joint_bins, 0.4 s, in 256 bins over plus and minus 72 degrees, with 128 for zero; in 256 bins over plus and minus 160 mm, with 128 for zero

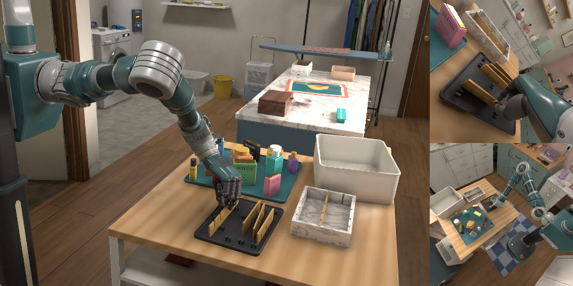R joints 51 120 -93 125 45 -78 118, 136 -581 46, -25 -6 -97, -11 -99 9, 1, tips 15 35 124, 16 59 125, 6 43 74, -10 40 66, -21 39 59. Torso joints 661. Base. Camera -799 -883 618, 87 32 -37, 36 -93 4

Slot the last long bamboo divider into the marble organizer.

128 128 127 128 127 128 129 0 128 133 128 129 124 128 128 128 128 128 128 128 128 128 128 128 128 128 128
